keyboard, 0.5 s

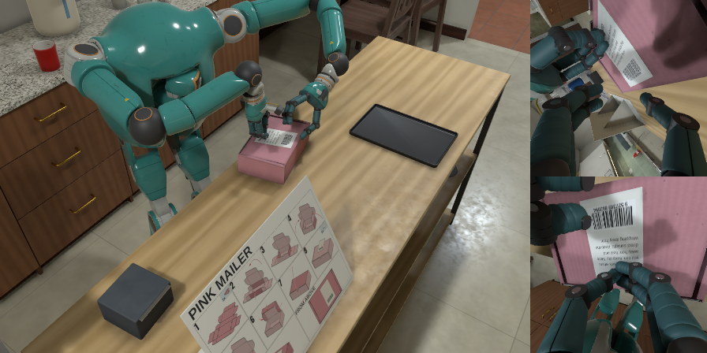R -4 911 1188, 16 97 19, -35 24 -90, 0, tips 0 -5 145, 12 4 146, -12 3 145. L 92 877 1173, -55 49 -68, 68 73 -2, 52, tips 0 39 147, 12 -29 147, -12 -30 146. Base. Camera 995, 0 68 74, 100 0 0

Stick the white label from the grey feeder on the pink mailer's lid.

L> d7 r3 s4 x8 thumb 0 -7 0
